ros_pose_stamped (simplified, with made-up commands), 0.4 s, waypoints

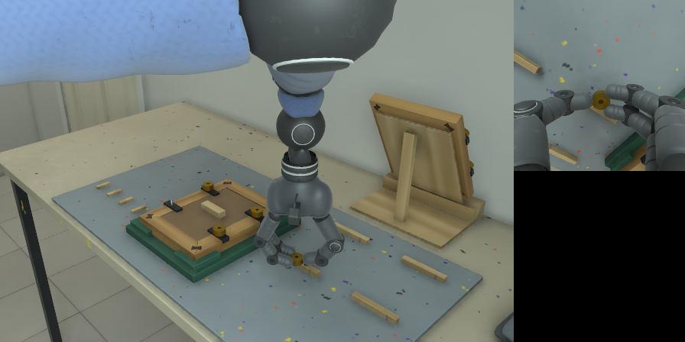R 726 -405 52, 1 0 -100, -55 84 0, 14, tips 0 -20 158, 15 16 160, -15 17 160. Base. Camera 154 -921 614, 61 66 -44, 73 -68 -1
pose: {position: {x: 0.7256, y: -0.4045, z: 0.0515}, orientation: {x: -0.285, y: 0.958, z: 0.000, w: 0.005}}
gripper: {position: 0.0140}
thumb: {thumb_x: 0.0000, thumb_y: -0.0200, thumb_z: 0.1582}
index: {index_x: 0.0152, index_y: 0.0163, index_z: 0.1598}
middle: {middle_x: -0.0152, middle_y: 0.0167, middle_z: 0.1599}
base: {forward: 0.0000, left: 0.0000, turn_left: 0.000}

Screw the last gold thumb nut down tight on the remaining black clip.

pose: {position: {x: 0.7164, y: -0.3476, z: 0.0871}, orientation: {x: -0.596, y: 0.803, z: 0.001, w: 0.002}}
gripper: {position: 0.0006}
thumb: {thumb_x: 0.0000, thumb_y: -0.0161, thumb_z: 0.1563}
index: {index_x: 0.0152, index_y: 0.0131, index_z: 0.1586}
middle: {middle_x: -0.0152, middle_y: 0.0132, middle_z: 0.1583}
